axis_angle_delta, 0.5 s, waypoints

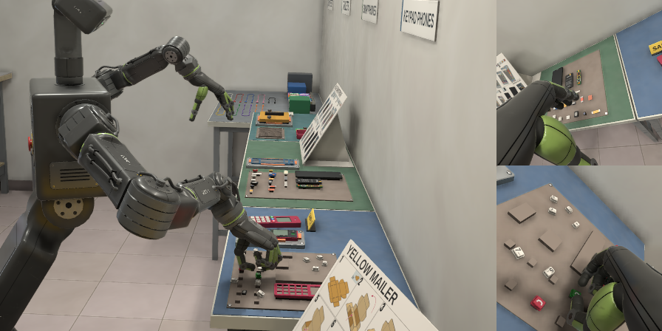R 395 -301 901, 0 0 -100, 97 -23 0, 5, tips 18 33 106, 18 62 108, 6 44 74, -10 40 66, -21 39 59. L 448 304 1145, 0 0 -100, -100 0 0, 96, tips 15 12 123, 21 -106 124, 4 -106 125, -13 -107 122, -28 -104 102. Base. Camera -83 -1639 1505, 31 92 -24, 95 -31 3

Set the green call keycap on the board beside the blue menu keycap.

right position: 0.1 -0.3 -0.9; gripper: 0.5; thumb: 0.0 0.0 0.0; index: 0.0 0.0 0.0; middle: 0.0 0.0 0.0; ring: 0.0 0.0 0.0; little: 0.0 0.0 0.0
left position: 0.0 0.0 0.0; rotation: -0.17 -0.98 -0.06 0.1
base: 0.0 0.0 0.0
